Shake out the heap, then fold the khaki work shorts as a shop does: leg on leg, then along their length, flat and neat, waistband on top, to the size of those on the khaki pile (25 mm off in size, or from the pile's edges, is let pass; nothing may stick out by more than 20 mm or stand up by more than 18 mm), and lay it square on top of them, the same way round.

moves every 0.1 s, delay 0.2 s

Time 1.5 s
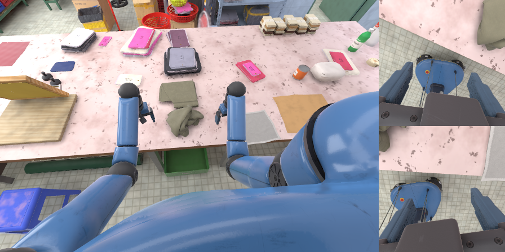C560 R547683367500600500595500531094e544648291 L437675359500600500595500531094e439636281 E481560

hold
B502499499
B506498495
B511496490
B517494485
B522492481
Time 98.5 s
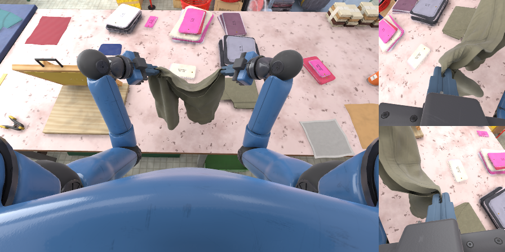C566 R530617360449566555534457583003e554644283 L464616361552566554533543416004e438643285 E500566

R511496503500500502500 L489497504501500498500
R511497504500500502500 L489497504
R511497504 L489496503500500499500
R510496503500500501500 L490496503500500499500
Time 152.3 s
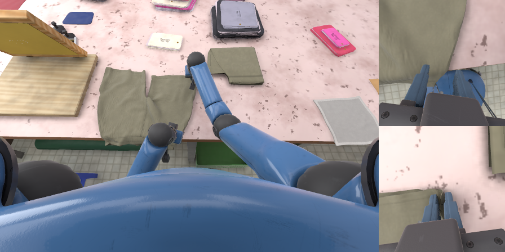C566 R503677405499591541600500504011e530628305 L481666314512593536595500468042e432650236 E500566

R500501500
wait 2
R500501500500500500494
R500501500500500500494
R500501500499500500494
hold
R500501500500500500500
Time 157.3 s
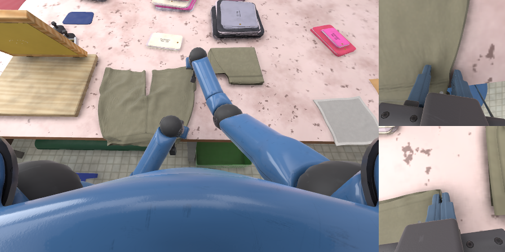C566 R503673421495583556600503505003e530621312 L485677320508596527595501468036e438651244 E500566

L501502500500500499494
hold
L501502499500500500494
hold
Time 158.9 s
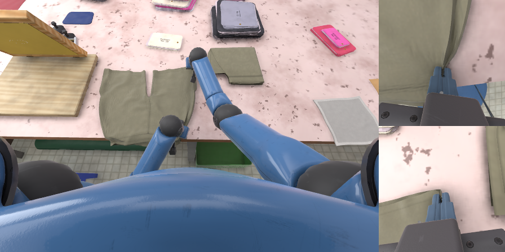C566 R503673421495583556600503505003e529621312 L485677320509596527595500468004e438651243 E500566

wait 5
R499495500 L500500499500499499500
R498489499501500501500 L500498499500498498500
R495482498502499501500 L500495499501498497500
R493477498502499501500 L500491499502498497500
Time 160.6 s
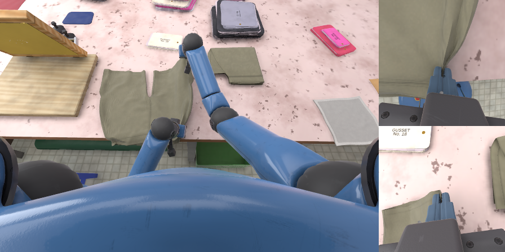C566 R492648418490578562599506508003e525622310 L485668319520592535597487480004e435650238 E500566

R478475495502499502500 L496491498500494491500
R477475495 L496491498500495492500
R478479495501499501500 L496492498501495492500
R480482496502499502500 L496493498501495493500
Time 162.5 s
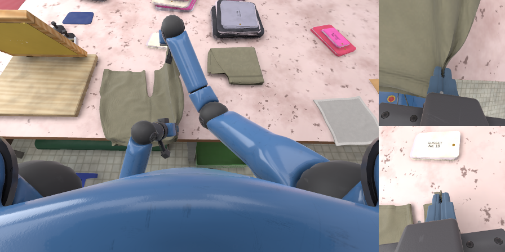C566 R474629414485575565599510511003e517616311 L481661318535585540593465494004e433649229 E500566

B500511500
B500521500
R497499500501500500500 B499531500
R496500500 B499539501
B499545501
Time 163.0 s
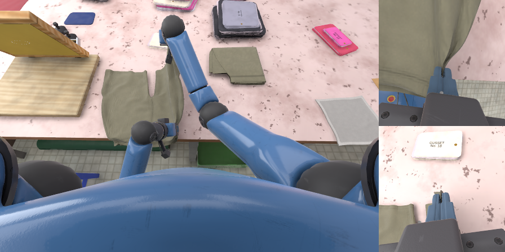C566 R474628414485575565599511511003e515616311 L481661318534585540594465494004e432649229 E500566

B499549501
B499553500
B499555501
B499555501
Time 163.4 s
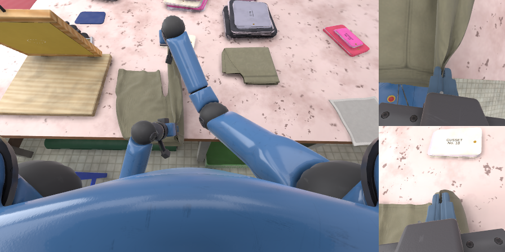C566 R474629414485574565599510511003e514617311 L481661318535585540593465494004e430649229 E500566

B499554501
B499552500
B499547500
B499541501
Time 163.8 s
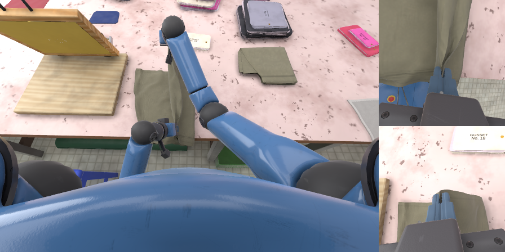C566 R474629414485574565599510511003e514617311 L482661318535585540593464494004e431649229 E500566

B500534501
B500526500
B500517500
B500508500
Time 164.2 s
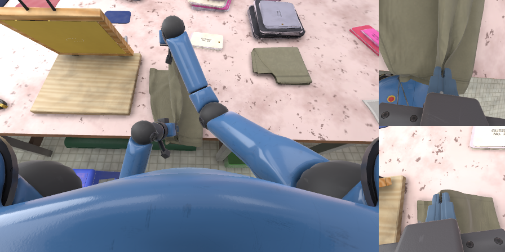C566 R475629414485574565599510511003e516617311 L482661318535584540593464494004e433649229 E500566

hold
hold
hold
hold
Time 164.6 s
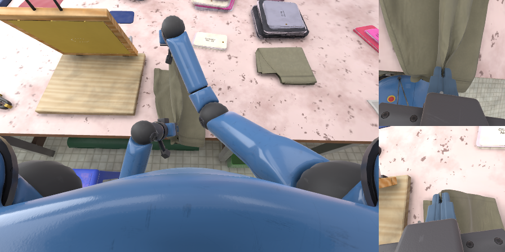C566 R474629414485574565599510511003e517617311 L481661318535585540593464494004e434649229 E500566

hold
B500500500
hold
hold
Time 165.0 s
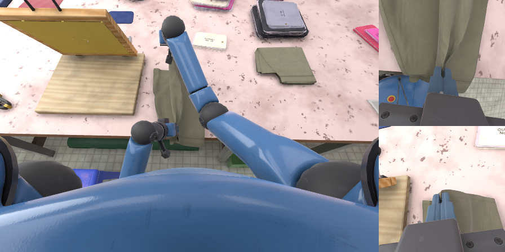C566 R474629414485574565599510511003e517617311 L481661318535585540593464494004e434649229 E500566

hold
hold
hold
R497502500 L499500499499500499500
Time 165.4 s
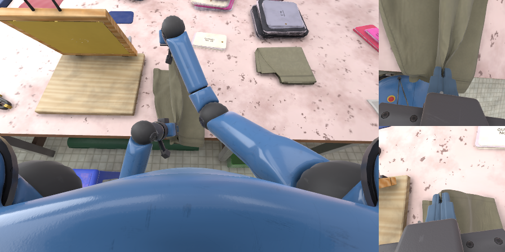C566 R474629414485574565599510511003e517617311 L481661318535585540593465494004e433649229 E500566

R493506500500499501500 L499501499498499498500
R489510500 L498502499498498498500
R486513500501499502500 L497503499497498497500
R482517500501498502500 L496504498496498495500
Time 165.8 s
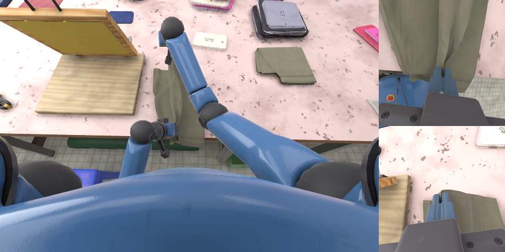C566 R472631414484574565599511512003e516617310 L481662318536585539593463496004e434649229 E500566

R481520500500498502500 L495504498496497495500
R482520501500498503500 L495504498496497495500
R483521501501498503500 L496505498495497495500
R485522500501498503500 L496506498495497495500
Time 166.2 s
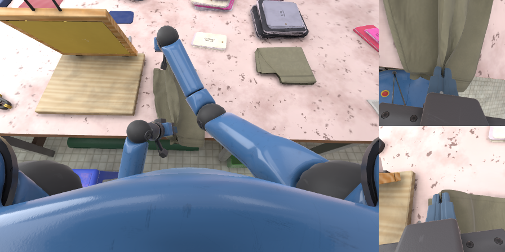C566 R465639415480573565598514514003e514617309 L479663318540584536590457501004e435648227 E500566

R486522500501498503500 L496506498495497495500
R487522500 L496506498496497496500
R488523500500498502500 L497506499496498496500
R489523500500498503500 L497506499495498496500
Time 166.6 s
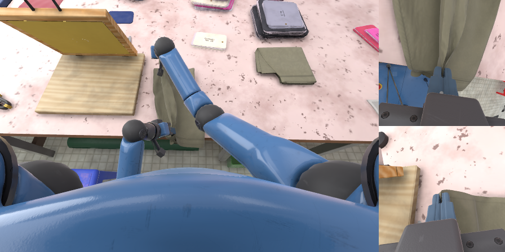C566 R458649415475572565597518517003e512617308 L477666317545584532586450509004e437648226 E500566

R490524500500499503500 L497507498495498497500
R490525500501499502500 L497508498495497497500
R491525500501498502500 L496508498495497496500
R492523499500498502500 L497507498496498497500
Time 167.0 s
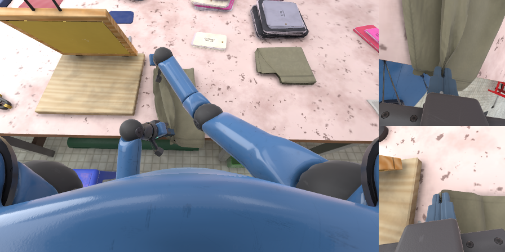C566 R453660415472571565596521519003e511615309 L476669316548583528583447515004e439648226 E500566

R494519500500499502500 L498506498496499498500
R496515500 L498504499497499498500
R498511499500499501500 L499503499498499498500
hold
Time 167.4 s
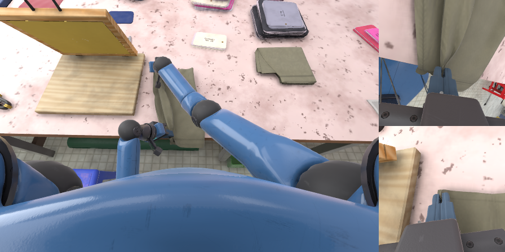C566 R450669415469570564595523521003e510612311 L475672316551583524581444521004e440648226 E500566

R500501500
hold
L500500500
hold
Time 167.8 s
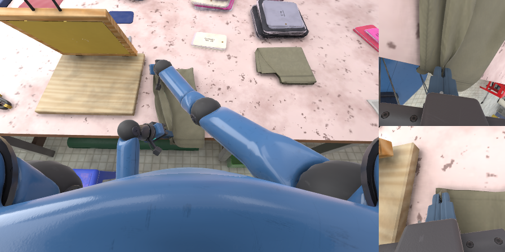C566 R449672415467570564595524522003e509610312 L474673316552582523579443522004e440648226 E500566

hold
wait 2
R499500501
hold
hold
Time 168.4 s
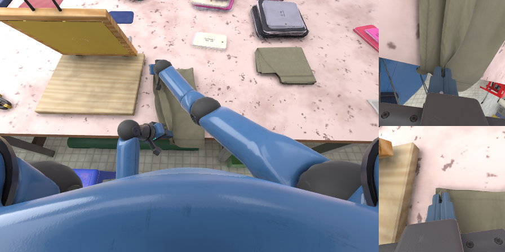C566 R449672415468570564595524522003e509610312 L474673316552582523579443522004e440648226 E500566

hold
hold
L500500499499500498500
R500500500 L499500499499500496500
R500501499501501500500 L499500500499501493500
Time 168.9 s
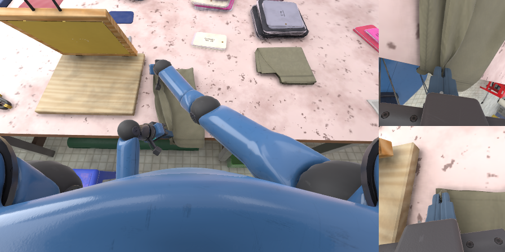C566 R449672415468570564595524522003e509610312 L474673316553582523579443522004e441648226 E500566

L499500500498502491500
R499501500501500500500 L499500499498502489500
R499502500502500500500 L499500499498502488500
R499502499 L499501500498501489500
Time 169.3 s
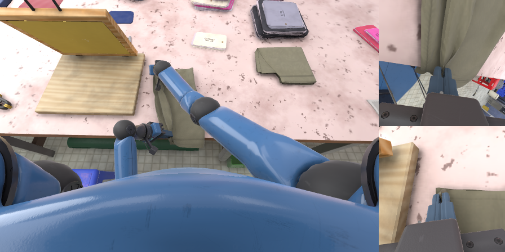C566 R449672415468569565595524521003e509610312 L474673316564574520571433522004e443648227 E500566

R500502499501501499500 L499501500498501491500
L499500499498501493500
L499500499499501495500
R500500500 L500500500500501497500
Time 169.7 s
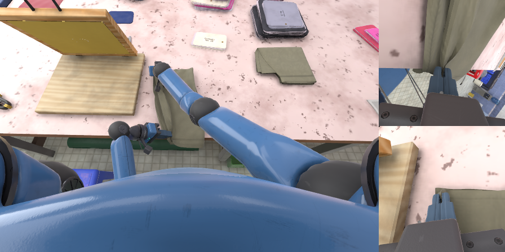C566 R449673415469568566595522521003e508610311 L473673316574565517561424523004e446649229 E500566

hold
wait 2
R500500500500500500517 L500500499500500500520
hold
hold
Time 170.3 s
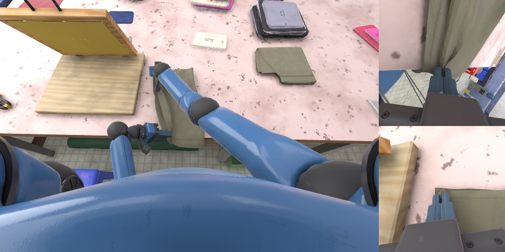C566 R449673415469568566595522521003e508610311 L473674316576563517559423523004e446649229 E500566

hold
hold
hold
hold
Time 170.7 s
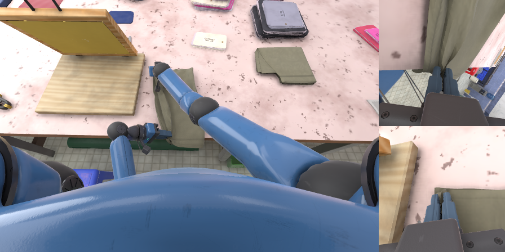C566 R449673415469568566595522521020e508610311 L473674316576563517559423523021e446649229 E500566

hold
hold
hold
hold
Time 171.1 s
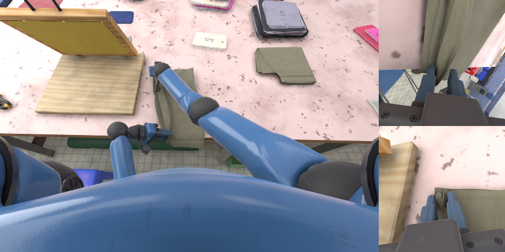C566 R449673415469568566595522521020e508610311 L473674316576563517559423523024e446649229 E500566

hold
hold
hold
hold
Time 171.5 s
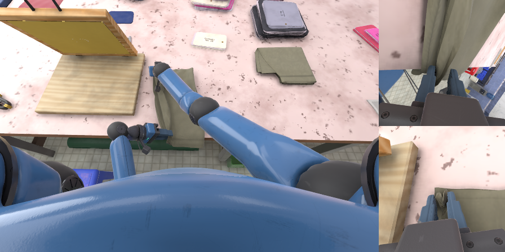C566 R449673415469568566595522521020e508610311 L473674316576563517559423523024e446649229 E500566

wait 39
R499499500 L499499500
R497499500 L496499499
R496498499501500501500 L493499499
R494498499502499502500 L491498498
R494497498 L489497498
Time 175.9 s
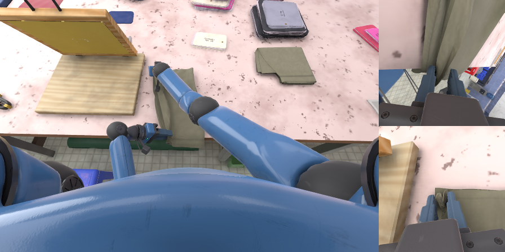C566 R448673415469568566595523521020e508610311 L472673315576563516559423523024e446649229 E500566

R495495499501500501500 L488496498
R497494498 L489495498501500501500
R498493497 L489494497502500502500
R499491496 L489493497503499502500
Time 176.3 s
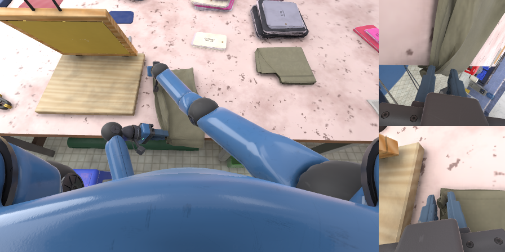C566 R446671414468566568595524522020e507611310 L467672315576563517559423523024e448649230 E500566

R500488496499500500500 L490492497503499501500
R501487494 L491492497503500501500
R501485492499500499500 L492491498503500502500
R501485491 L493490498503499502500
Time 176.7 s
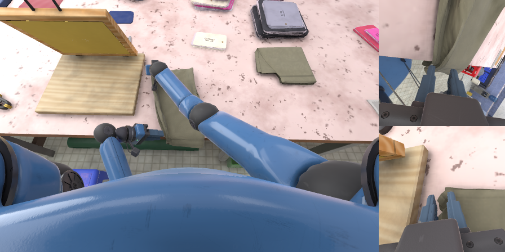C566 R446667413468567567595524522020e509615307 L462669313574564520561423520024e450649230 E500566

R502485492 L494491498503499501500
R502489493499500500500 L495493498502500501500
R501491495 L497495499501500501500
R501495497 L499496500501500500500
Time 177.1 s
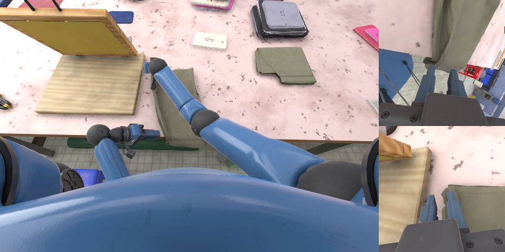C566 R446661409468568566595524522020e510620304 L459665313573564524562424517024e451649230 E500566

R500498499
R500499500
hold
hold
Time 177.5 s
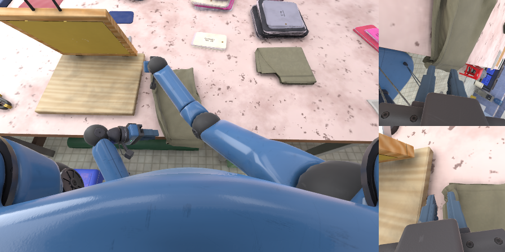C566 R446659408468568566595524521020e511621303 L459664313572564524563424516024e451649230 E500566

B497500500
B490500500
B479501500
B467501500
L499498496 B456502499
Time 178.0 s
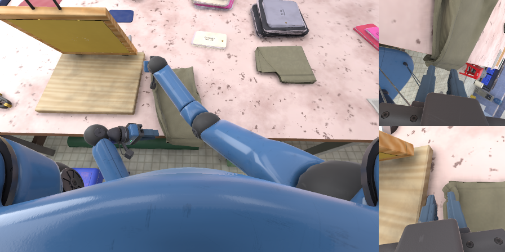C567 R446659407468568566595524521020e510620302 L459664312572565524563424516024e451648228 E500566

B448502499
B443502499
B439502500
B437502499
